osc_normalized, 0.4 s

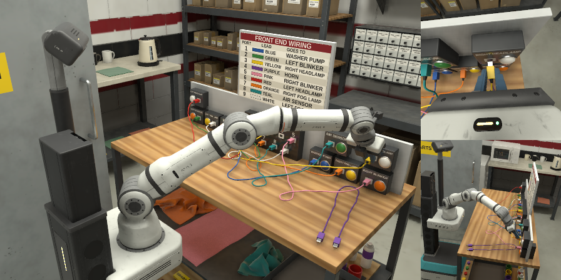R 710 -472 143, 61 1 -79, 1 -100 -1, 17. Base. Camera -522 -926 748, 64 65 -41, 71 -70 0

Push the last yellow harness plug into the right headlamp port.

[0.059, 0.002, -0.002, 0.000, 0.000, 0.000, 1.00, 0.000, 0.000, 0.000]
